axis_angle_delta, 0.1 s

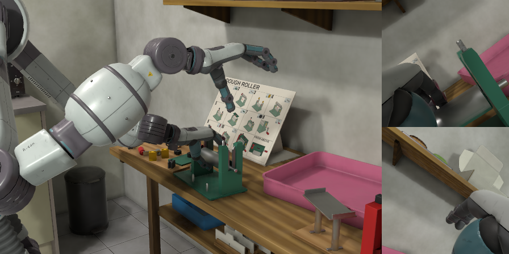R 629 -546 1202, 65 2 -76, 76 1 65, 119, tips 21 -14 152, 30 130 154, 6 130 155. L 673 -240 891, 49 7 -87, -86 -10 -50, 40, tips 21 -31 153, 29 -92 155, 5 -92 154. Camera 60 -1564 1433, 36 89 -28, 93 -38 -1

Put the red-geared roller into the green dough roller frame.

right position: 0.0 0.0 0.0; rotation: 0.41 -0.81 -0.41 0.2
left position: -0.1 0.0 0.0; gripper: 5.6; thumb: 0.0 1.2 0.0; index: 0.0 -0.8 -0.1; middle: 0.0 -0.9 0.0
